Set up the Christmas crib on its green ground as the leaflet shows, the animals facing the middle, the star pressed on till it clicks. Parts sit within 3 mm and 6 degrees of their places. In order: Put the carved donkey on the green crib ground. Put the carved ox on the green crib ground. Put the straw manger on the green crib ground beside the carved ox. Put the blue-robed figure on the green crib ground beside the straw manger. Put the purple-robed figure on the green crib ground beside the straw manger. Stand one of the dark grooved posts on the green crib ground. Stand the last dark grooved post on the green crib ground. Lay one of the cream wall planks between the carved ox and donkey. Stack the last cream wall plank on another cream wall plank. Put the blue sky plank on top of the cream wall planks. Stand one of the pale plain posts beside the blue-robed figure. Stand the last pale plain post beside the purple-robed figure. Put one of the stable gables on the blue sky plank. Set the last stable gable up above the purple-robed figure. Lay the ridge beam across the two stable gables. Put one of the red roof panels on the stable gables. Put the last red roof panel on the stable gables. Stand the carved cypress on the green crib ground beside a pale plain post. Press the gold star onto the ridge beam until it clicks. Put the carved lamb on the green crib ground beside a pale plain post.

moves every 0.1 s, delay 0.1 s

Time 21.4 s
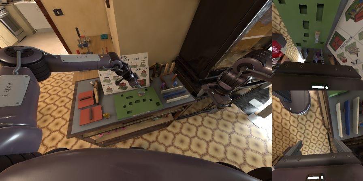C552 R601620318500600500489500599110e629537252 L505630362548586517469499595024e416544308 E504552

B523464554
B521466550
B516474539
B508486521
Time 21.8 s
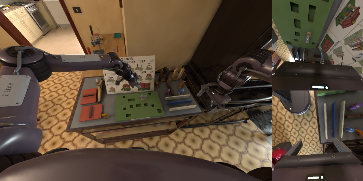C553 R600621317499600499489501599110e625536249 L503631360547587516469499595024e412543305 E504552

B503493512
B504487520
B509474538
B513463550
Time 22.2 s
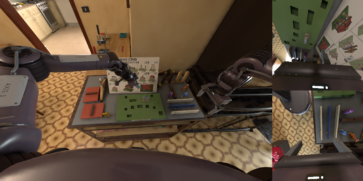C552 R601619318501600501489499599110e631537252 L505630361548586517469499595024e417543308 E504552

B514460553
B513464548
B509475535
B504489517
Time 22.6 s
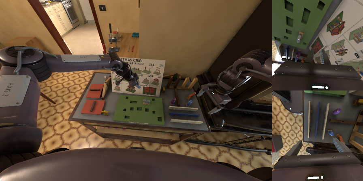C552 R599621317499600499489501599110e624536250 L503631360547587516469499595024e410543305 E504552

L490497496501500499500 B501492512
B502483524
B504470541
B505461550
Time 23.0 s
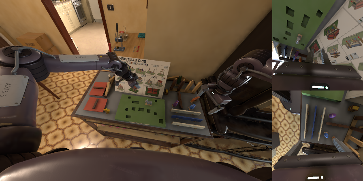C552 R602619318501600500489500599110e631537251 L505630361548586517469499595024e417543307 E504552

B505458551
B505463544
B504476531
B501491514
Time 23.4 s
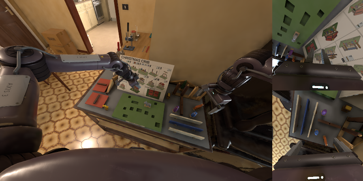C552 R599621318499600500489500599110e624536251 L503630361547587516469499595024e410543306 E504552

hold
hold
hold
hold
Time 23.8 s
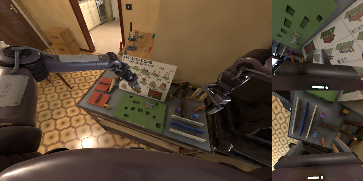C552 R600620317501600500488500599110e629536251 L504630361548586517469499595024e415543306 E504552

hold
hold
hold
hold
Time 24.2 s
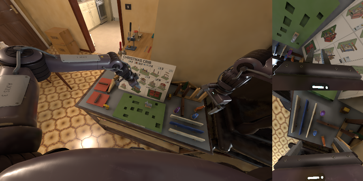C552 R600621317500600500489500599110e626537250 L504630361547587516469499595024e413543306 E504552

L497499499
R500500499 L498499499
R506506502 L492500499500501501500
R512513506500498500460 L481501498500502502512
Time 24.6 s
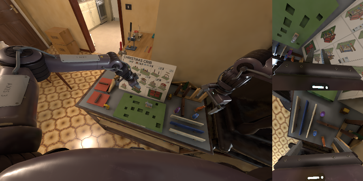C552 R601621318500600500489500599110e627537251 L502630361547587516470498595024e413543306 E504552

R518522511500496500460 L466501498501503504500
R523528514500494500460 L454501498501505506500
R525529514501492499500 L446502498501508509500e487488491
R524529513501492499460e496510516 L441504498501510512500e489485491
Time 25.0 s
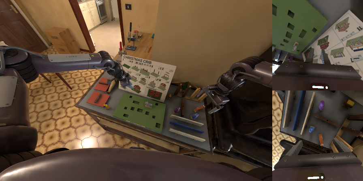C552 R610632323500600499481501598100e626538255 L487631360541590515476495597024e407542303 E504552

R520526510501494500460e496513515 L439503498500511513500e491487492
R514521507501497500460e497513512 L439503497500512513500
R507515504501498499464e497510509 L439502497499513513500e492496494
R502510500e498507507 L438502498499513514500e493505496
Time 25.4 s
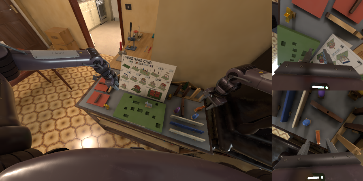C552 R618644328500600500473500596041e625544260 L457633359523597508498492600036e399535297 E504552

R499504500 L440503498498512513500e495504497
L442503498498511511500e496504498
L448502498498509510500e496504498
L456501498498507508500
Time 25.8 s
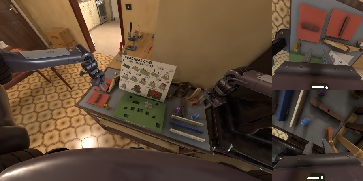C552 R618645328501600500473500596034e625545260 L432635358507600502516496599036e396537294 E504552

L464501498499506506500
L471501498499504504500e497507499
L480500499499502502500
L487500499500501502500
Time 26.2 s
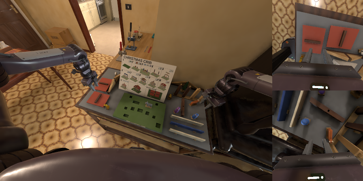C552 R618645328501600500473500596034e625545260 L420635358501600500522500598036e394538293 E504552

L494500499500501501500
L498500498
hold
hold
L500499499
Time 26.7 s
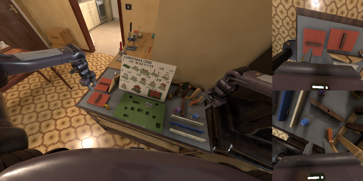C552 R618645328501600500473500596034e625545260 L418635358500600500523500597036e394539292 E504552

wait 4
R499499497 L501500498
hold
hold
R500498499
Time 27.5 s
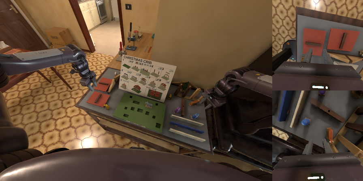C552 R618645328501600500473500596034e625545260 L418635358500600500523500597036e394539292 E504552

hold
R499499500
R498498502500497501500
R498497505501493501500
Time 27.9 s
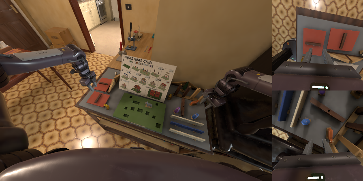C552 R618645328500600500473500596034e625545260 L418635358500600500523500597036e394539292 E504552

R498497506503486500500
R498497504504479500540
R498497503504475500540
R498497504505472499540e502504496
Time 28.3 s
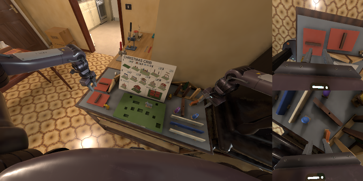C552 R617644331499600504449496586034e625544259 L418635358500600500523500597036e394539292 E504552

R498498504506471499540e502505495
R498498504506471499527e501504497
R498497505506471498500
R498498504506471497500
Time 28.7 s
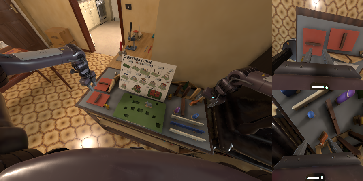C552 R617643333497599512417491555080e627545256 L418635358500600500523500597036e394538292 E504552

R498498504506471497500
R498498504506472496500
R498499503505474496500
R498499503505475496500
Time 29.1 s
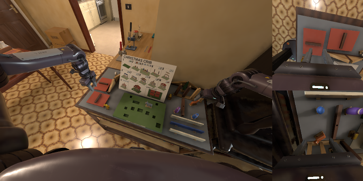C552 R616642335496598519401493513080e628546253 L418635358500600500523500597036e394538292 E504552

R498499503505479496500
R499499503504483497500
R499500502503486498500
R499501502503490498500
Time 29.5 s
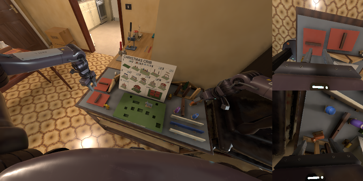C552 R615642337494597524402498482080e628546252 L418635358500600500523500597036e394538292 E504552

R499503501502495499500
R498505501
R499503501500499500500
hold
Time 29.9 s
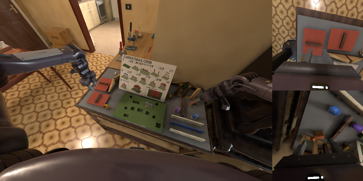C552 R615644338493597525403500475080e628547253 L418635358500600500523500597036e394538292 E504552

hold
hold
hold
R499508502500501500500
R498516505
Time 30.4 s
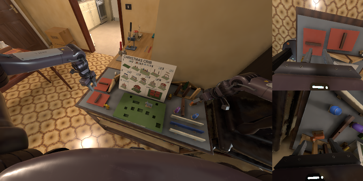C552 R615646339494597525403500475080e628547254 L418635358500600500523500597036e394538292 E504552

R498521506
R498522505
R498517503
R499510502
